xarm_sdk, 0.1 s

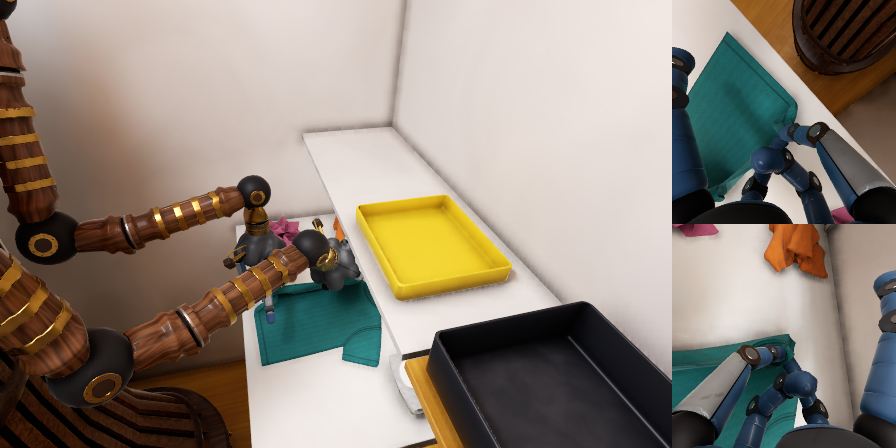R 710 34 889, 50 41 -77, 63 -77 0, 2, tips 0 -10 179, 140 0 161, -1 11 179, 26 0 113. L 485 66 864, -2 -19 -98, -100 9 0, 0, tips 0 5 175, 139 0 161, -6 -14 181, 26 0 113. Camera 395 -660 1615, 30 75 -59, 94 -35 3
right.set_servo_cartesian([710.0, 33.5, 889.4, 179.8, -40.0, 39.4])
right.set_gripper_position(8)
right.move_thumb(0.0, -9.9, 178.5)
right.move_index(140.1, 0.0, 160.5)
right.move_middle(-0.5, 11.5, 179.0)
right.move_ring(25.6, 0.0, 113.4)
left.set_servo_cartesian([485.1, 65.8, 864.2, 179.7, -11.0, -95.3])
left.set_gripper_position(0)
left.move_thumb(0.0, 4.6, 175.2)
left.move_index(139.4, 0.0, 160.8)
left.move_middle(-6.4, -13.9, 180.5)
left.move_ring(25.8, 0.0, 113.4)

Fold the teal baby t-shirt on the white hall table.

right.set_servo_cartesian([708.8, 20.6, 885.6, 179.9, -40.0, 39.4])
right.set_gripper_position(0)
right.move_thumb(0.0, -3.6, 174.9)
right.move_index(140.3, 0.0, 160.3)
right.move_middle(-0.2, 4.9, 175.5)
right.move_ring(25.7, 0.0, 113.9)
left.set_servo_cartesian([483.7, 57.9, 862.0, 180.0, -9.7, -95.4])
left.move_thumb(0.0, 2.6, 174.0)
left.move_index(139.9, 0.0, 160.0)
left.move_middle(-5.4, -9.6, 178.0)
left.move_ring(25.3, 0.0, 113.4)
